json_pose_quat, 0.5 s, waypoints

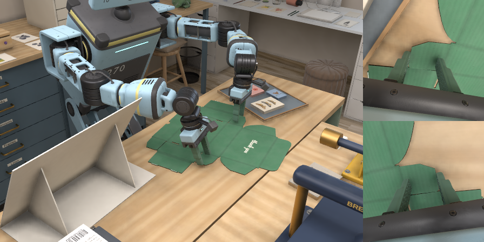R 720 -155 21, 22 18 -96, 29 -95 -11, 46. L 631 137 20, 3 -9 -100, 30 -95 10, 47. Base. Camera 1446 -962 808, -61 60 -52, 70 72 0
{"right": {"position": [0.720, -0.155, 0.021], "rotation": [0.072, -0.979, -0.141, -0.125], "gripper": 0.046}, "left": {"position": [0.631, 0.137, 0.020], "rotation": [0.048, 0.988, 0.150, 0.007], "gripper": 0.047}, "base": [0.000, 0.000, 0.000]}

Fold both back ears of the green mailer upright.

{"right": {"position": [0.714, -0.134, 0.059], "rotation": [0.163, -0.972, -0.131, -0.107], "gripper": 0.045}, "left": {"position": [0.636, 0.117, 0.057], "rotation": [0.137, 0.980, 0.146, 0.020], "gripper": 0.045}}
